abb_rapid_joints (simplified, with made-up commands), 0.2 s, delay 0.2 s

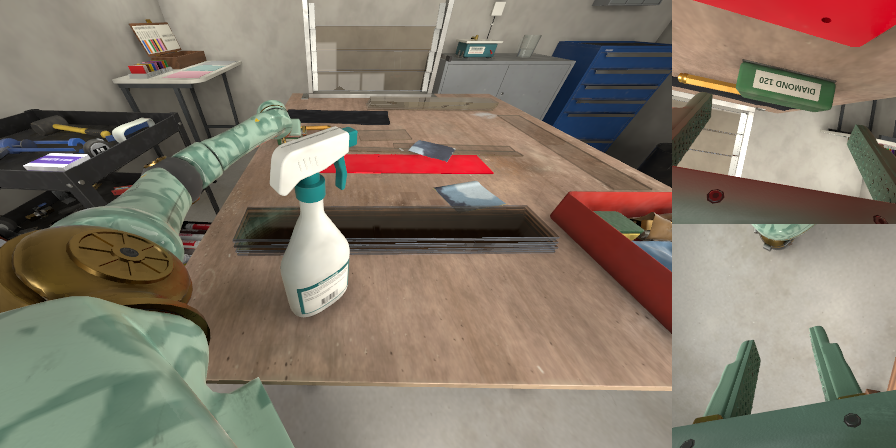R joints 125 48 -91 113 164 -127 -44, 459 -201 76, -32 0 -95, 35 93 -12, 41. L joints 62 72 -26 66 45 -62 -113, 625 781 53, 52 70 -50, -80 59 0, 109. Torso joints 100. Base. Head 50 42. Camera 243 64 353, 48 57 -67, 77 -64 0
T_ROB_R: MoveAbsJ [125.3,47.6,-90.8,113.5,163.8,-127.1,-44.3], v10, fine, tool0;
T_ROB_R: g_MoveTo 41.2;
T_ROB_L: MoveAbsJ [62.3,71.8,-25.8,66.2,45.1,-61.7,-112.8], v10, fine, tool0;
T_ROB_L: g_MoveTo 108.8;
Set_torso [100.5];
Set_base [0.0,0.0,0.0];
Set_head [50.0,42.0];

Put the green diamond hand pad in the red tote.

T_ROB_L: MoveAbsJ [63.4,70.5,-26.2,63.8,44.0,-60.0,-114.4], v50, fine, tool0;
Set_base [0.2,0.0,0.0];
